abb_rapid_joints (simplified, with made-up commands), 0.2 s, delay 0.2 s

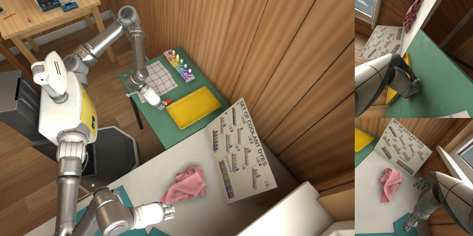R joints -21 83 67 124 96 -98 24, 377 -560 233, 0 0 -100, 100 0 0, 104, tips 9 -10 133, 25 112 135, 7 113 135, -11 113 131. L joints 98 53 -88 131 -131 57 -135, 495 29 20, 40 14 -90, -44 90 -6, 5, tips 16 -34 134, 17 -65 136, 7 -47 80, -11 -43 71. Torso joints 504. Base. Camera 444 -666 1154, 10 46 -88, 98 -22 0
T_ROB_R: MoveAbsJ [-20.9,82.5,66.5,124.3,96.0,-98.0,24.3], v10, fine, tool0;
T_ROB_R: g_MoveTo 103.7;
T_ROB_R: Set_thumb [8.8,-10.0,133.1];
T_ROB_R: Set_index [24.9,112.2,134.9];
T_ROB_R: Set_middle [6.5,112.7,135.3];
T_ROB_R: Set_ring [-11.4,113.1,131.3];
T_ROB_L: MoveAbsJ [98.0,53.0,-87.6,131.0,-130.6,57.1,-134.7], v10, fine, tool0;
T_ROB_L: g_MoveTo 5.4;
T_ROB_L: Set_thumb [15.9,-34.3,134.3];
T_ROB_L: Set_index [17.2,-64.9,136.1];
T_ROB_L: Set_middle [6.8,-47.0,80.0];
T_ROB_L: Set_ring [-10.8,-42.9,70.9];
Set_torso [504.1];
Set_base [0.0,0.0,0.0];

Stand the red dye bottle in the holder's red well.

T_ROB_L: MoveAbsJ [97.9,53.0,-87.6,131.0,-130.7,57.1,-134.7], v10, fine, tool0;
T_ROB_L: g_MoveTo 0.0;
T_ROB_L: Set_thumb [16.9,-45.4,130.6];
T_ROB_L: Set_index [19.2,-52.9,131.3];
T_ROB_L: Set_middle [6.7,-47.0,76.0];
T_ROB_L: Set_ring [-10.8,-42.9,67.9];
